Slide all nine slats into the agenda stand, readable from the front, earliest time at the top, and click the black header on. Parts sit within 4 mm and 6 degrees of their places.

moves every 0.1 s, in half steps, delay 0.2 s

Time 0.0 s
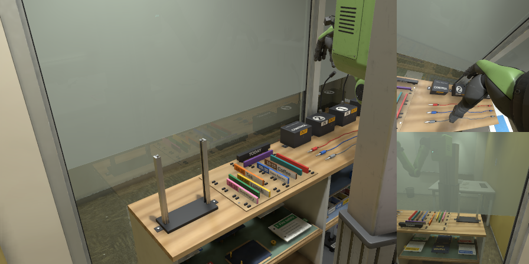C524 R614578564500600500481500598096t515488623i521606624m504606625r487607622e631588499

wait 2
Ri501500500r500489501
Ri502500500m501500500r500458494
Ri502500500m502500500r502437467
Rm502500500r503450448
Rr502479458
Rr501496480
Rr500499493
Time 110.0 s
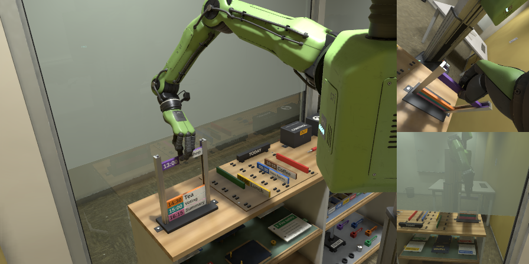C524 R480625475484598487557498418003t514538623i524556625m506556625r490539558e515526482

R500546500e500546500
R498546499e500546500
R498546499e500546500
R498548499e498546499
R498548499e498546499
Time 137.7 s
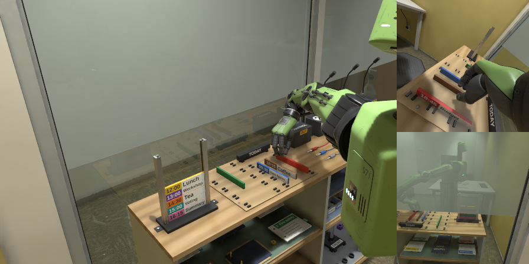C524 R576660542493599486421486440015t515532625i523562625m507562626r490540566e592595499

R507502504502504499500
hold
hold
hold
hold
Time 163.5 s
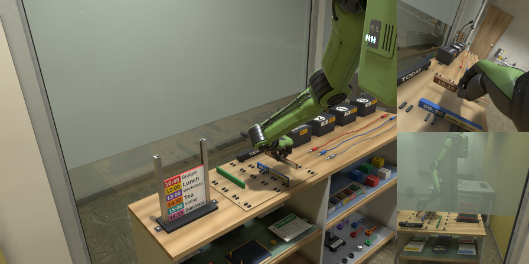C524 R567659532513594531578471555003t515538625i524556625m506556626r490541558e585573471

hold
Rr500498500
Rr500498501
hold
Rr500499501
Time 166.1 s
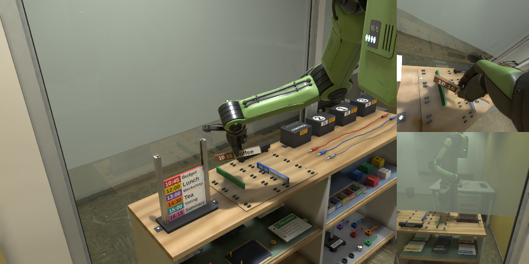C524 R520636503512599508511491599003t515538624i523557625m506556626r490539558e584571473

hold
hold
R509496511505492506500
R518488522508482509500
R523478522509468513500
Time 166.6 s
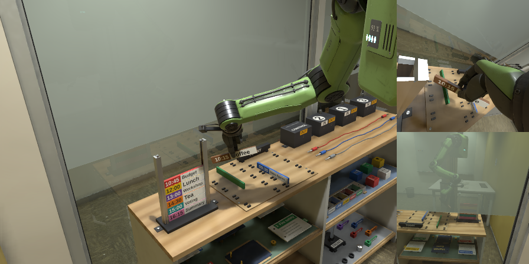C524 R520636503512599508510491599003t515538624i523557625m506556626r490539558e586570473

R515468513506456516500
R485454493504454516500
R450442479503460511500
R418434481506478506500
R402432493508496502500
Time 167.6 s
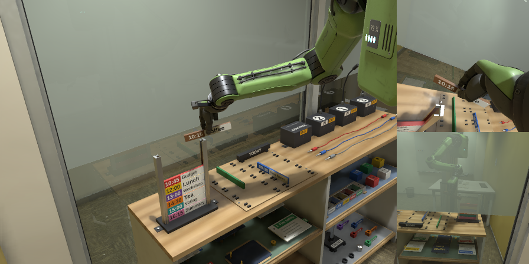C524 R495610502495598517479483596003t515538624i523557625m506556626r490539558e574566478

R426462421488472507500
R452488423493460515500
R483510432500456521500
R509522444501460519500
R517520457501468517500
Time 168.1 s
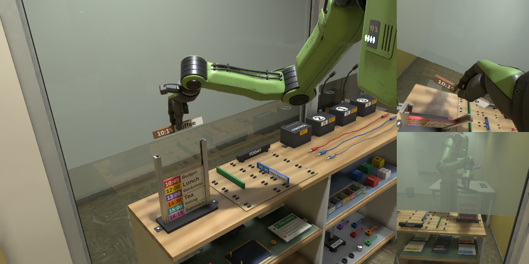C524 R477602483488599506459490591003t515538624i523557625m506556626r490539558e567572470

R515516471499480510500
R510510482498490506500
hold
hold
hold
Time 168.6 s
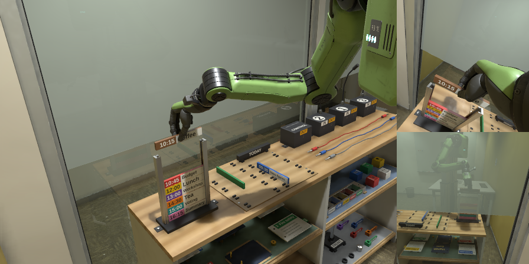C524 R479605475477597503443484581003t515538624i523557625m506556626r490539558e577572472

hold
hold
hold
R501504498
R502510499501498498500
R502514499499498498500
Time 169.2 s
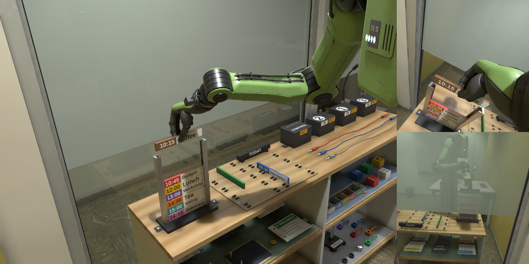C524 R479605475477597502443485581003t515538624i523557625m506556626r490539558e577572472

R502516501
R500518500498500499500
R500520500496500499500
R498518499
R500516500498500499500
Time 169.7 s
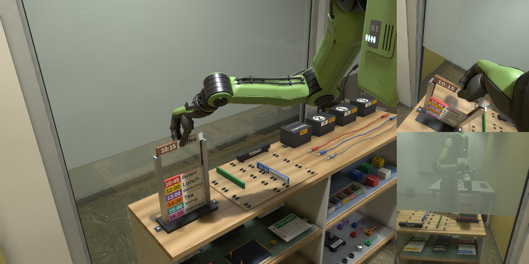C524 R480610475478598501442487581003t515538624i523557625m506556626r490539558e578573470

R500512500
hold
hold
R500500500500500500500
hold
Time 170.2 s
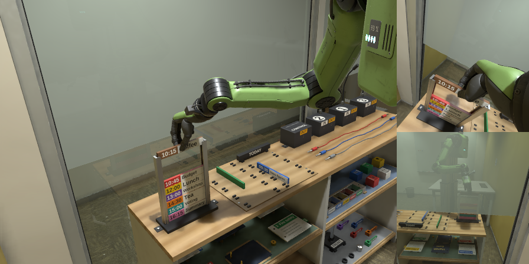C524 R480613475479598500442488581003t515538624i523557625m506556626r490539558e578574469

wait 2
R500504500
R500516500e499518498
R501532498e498536499
R499548498e499548498
R498554499e499550496
R498556499e499550496
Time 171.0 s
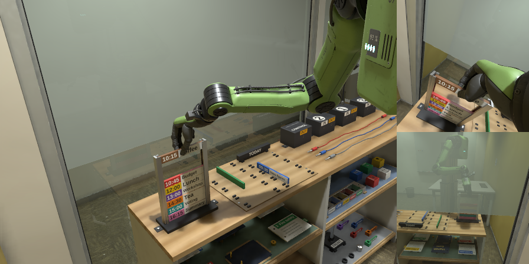C524 R480619475479598499442488581003t515538624i523557625m506556626r490539558e578580469

R501552498e499548498
R501544498e498546499
R500530500e497540503
R500514500
hold
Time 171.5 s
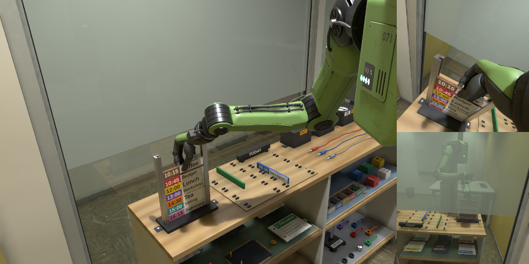C524 R479631475479598499442488581003t515538624i523557625m506556626r490539558e578592469

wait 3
Rt501511496i499495498m500495498r500499500
Rt500504499i500498499m500498499
Rt500499500i500501500m500501500r500501500
Rt500498500i500502500m500502500r500501500
Rt500497500i500503500m500503500
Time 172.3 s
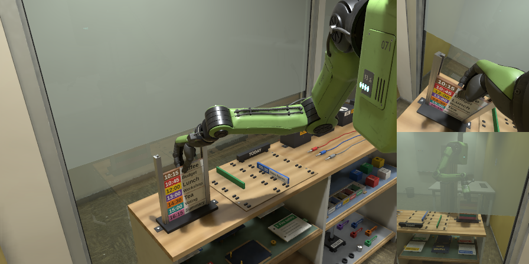C524 R479632475479598499442488581006t514537624i524558625m506557626r490539558e578593469

Rt500496500i500504500m500504500
Ri500503500m500504500r500500501
Rr500500504
Rr500500505
R500492500t501499500r500501505
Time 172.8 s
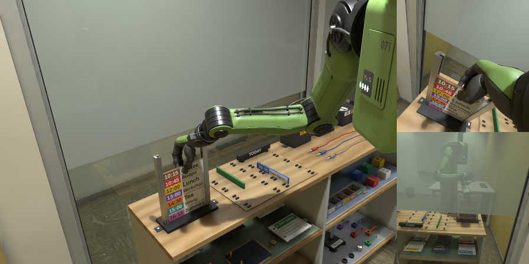C524 R479632475479598499442488581014t514532624i524562625m506562626r490539559e578593469

R500486500502500501500r500501504
R500476500504500501500
R501470498504500501500
R501470498503500503500r500500501
R500478500
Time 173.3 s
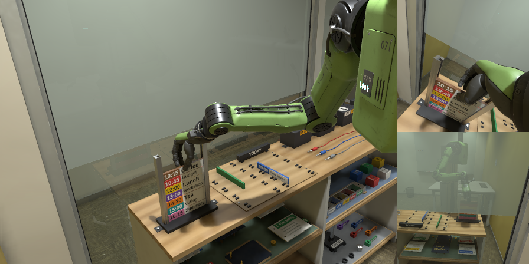C524 R479626475478597502442485580015t515532624i524562625m506562626r490540565e578592471

R500488500502500501500
R500496500
hold
hold
R500496500
R500482500e500484500
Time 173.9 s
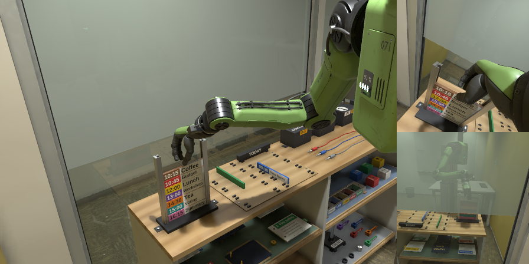C524 R480624475477597503442484580015t515532624i524562625m506562626r490540566e577591472

R500464500e500466500
R500452500e500454500
R500446500e499452502
R500446500e499452502
R500454500e500454500
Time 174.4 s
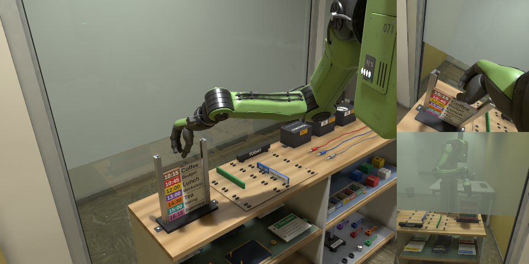C524 R479615475477597503443484580015t515532624i524562625m506562626r490540566e577582472

R500470500e502462499
hold
hold
hold
R500498500
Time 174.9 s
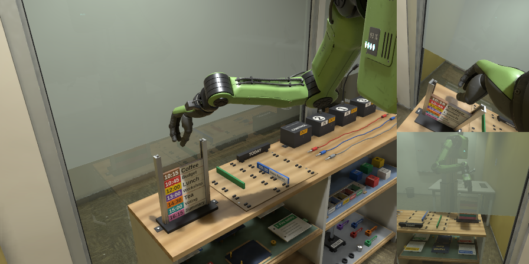C524 R480608475477597503442484580015t515532624i524562625m506562626r490540566e577575472

hold
R503496503500502500500
R516488515502510499500
R534480531503520497500
R560474550505536497500
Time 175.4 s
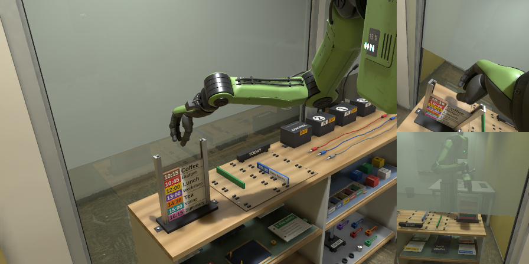C524 R481607476477597504445484582015t515532624i524562625m506562626r490540566e578574473

R580476562507548498500
R587492564507554498500
R586514562504554499500
R584536561504556499500
R582554560502556499500
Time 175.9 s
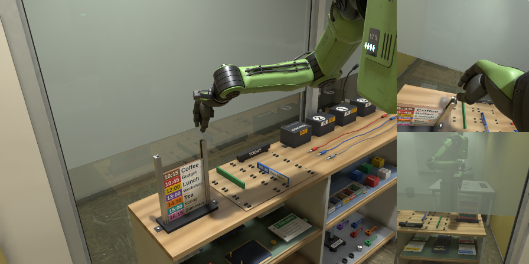C524 R500605491483597517481480596015t515532624i524562625m506562626r490540566e584562484

R583568558502552501500
R581578556502550501500
R581582552500546500500
R578584547500544500500
R579584543502542501500
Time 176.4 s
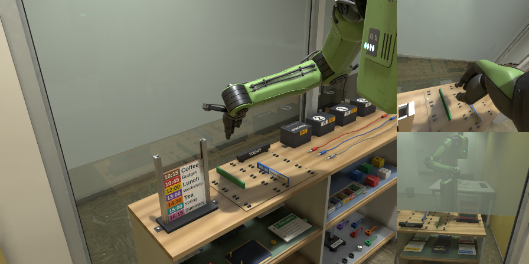C524 R522623507492597524527479594015t515532624i524562625m506562626r490540566e590564482

R580586541502542501500
R581586537502540501500
R581586535504540501500
R584586534504542501500
R583582529506540502500
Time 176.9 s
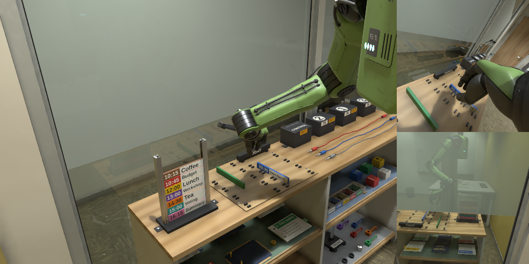C524 R546648518502596527563478575015t515532624i524562625m506562626r490540566e592571475

R568566523506534502500
R551548518506528502500
R532530512504518501500
R517514505502510501500
R506504502
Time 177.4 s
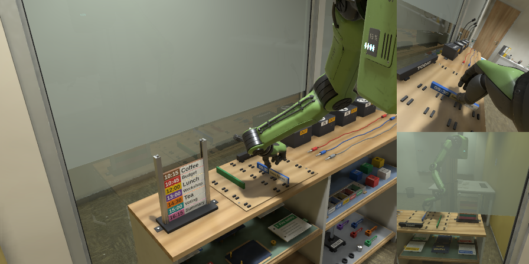C524 R560662523507595530579476556015t515532624i524562625m506562626r490540566e587577469

hold
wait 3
R501508502498500501500
R501518502
R499524502495500503500
R500522500495500503500
